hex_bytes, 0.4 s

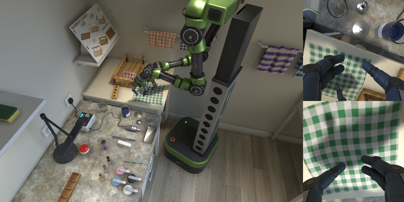R -14 1164 1238, 2 100 -1, 97 -2 -22, 30, tips 0 -24 146, 12 23 146, -12 23 146. L -81 1089 1098, 1 100 0, -100 1 -2, 34, tips 0 26 145, 12 -25 146, -12 -25 147. Base. Camera 1219, 0 73 68, 100 0 0

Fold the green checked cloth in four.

A317D98247D7800797C338008008008008008008008008006D96D699781F80D958C3C8007EC807800825800800819803800800800
